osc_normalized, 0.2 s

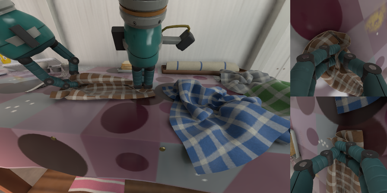R 432 43 835, 55 10 -83, -81 -16 -56, 0, tips 0 -6 144, 12 2 146, -12 2 146. L 423 237 836, 45 -17 -88, 73 -49 47, 0, tips 0 5 145, 12 -5 146, -12 -6 146. Base. Head 6 29. Camera 185 9 925, 87 9 -48, 10 -99 0

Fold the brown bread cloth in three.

[0.027, 0.004, -0.004, 0.005, -0.042, 0.001, 1.00, 0.000, 0.000, 0.000, 0.000, 0.000, 0.000, 0.000, 0.000, 0.000, 0.000, 0.000, 0.000, 0.000, 0.000, 0.000, 1.00, 0.000, 0.000, 0.000, 0.000, 0.000, 0.000, 0.000, 0.000, 0.000, 0.000, 0.000, 0.000, 0.000, 0.000]
